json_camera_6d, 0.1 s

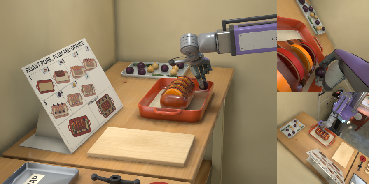R 256 -35 1852, 34 88 32, 15 -39 91, 32, tips 16 20 122, 24 66 123, 6 68 122, -8 29 68, -17 31 61. Base. Camera 648, -2 -94 -33
{"arm": {"position": [0.256, -0.035, 1.852], "rotation": [-0.929, 0.263, 0.261, 0.146, -0.386, 0.911], "gripper": 0.032, "thumb": [0.016, 0.020, 0.122], "index": [0.024, 0.066, 0.123], "middle": [0.006, 0.068, 0.122], "ring": [-0.008, 0.029, 0.068], "little": [-0.017, 0.031, 0.061]}, "base": [0.000, 0.000, 0.000]}

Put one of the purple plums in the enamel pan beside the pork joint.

{"arm": {"position": [0.256, -0.018, 1.858], "rotation": [-0.929, 0.262, 0.260, 0.146, -0.386, 0.911], "gripper": 0.017, "thumb": [0.017, 0.027, 0.121], "index": [0.023, 0.062, 0.122], "middle": [0.006, 0.067, 0.122], "ring": [-0.008, 0.029, 0.067], "little": [-0.016, 0.031, 0.061]}, "base": [0.000, 0.000, 0.000]}
